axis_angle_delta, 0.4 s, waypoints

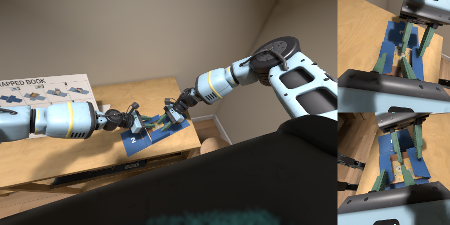R 460 -72 51, -15 74 -65, 98 20 0, 41. L 499 -23 49, 17 -74 -65, -98 -20 -2, 40. Base. Camera 149 -21 572, 58 -17 -79, -28 -96 0

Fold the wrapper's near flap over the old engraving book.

right position: -0.4 0.0 -1.1; rotation: -0.09 0.98 -0.15 0.5; gripper: 4.0
left position: 0.4 0.1 -1.0; rotation: 0.48 -0.88 0.00 0.7; gripper: 4.0
base: 0.0 0.0 0.0
